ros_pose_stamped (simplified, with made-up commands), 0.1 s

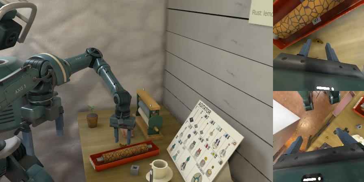R 283 -58 276, 0 0 -100, 0 100 0, 110. L 285 409 37, 0 0 -100, -99 -17 0, 47. Base. Camera 809 -575 675, -40 86 -33, 91 42 1
right_pose: {position: {x: 0.2827, y: -0.0577, z: 0.2758}, orientation: {x: 0.000, y: 1.000, z: 0.000, w: 0.000}}
right_gripper: {position: 0.1100}
left_pose: {position: {x: 0.2854, y: 0.4093, z: 0.0368}, orientation: {x: -0.765, y: 0.644, z: 0.000, w: 0.000}}
left_gripper: {position: 0.0475}
base: {forward: 0.0000, left: 0.0000, turn_left: 0.000}

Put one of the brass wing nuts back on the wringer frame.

left_pose: {position: {x: 0.2863, y: 0.4097, z: 0.0198}, orientation: {x: -0.765, y: 0.644, z: -0.001, w: 0.000}}
base: {forward: -0.0001, left: 0.0000, turn_left: 0.000}
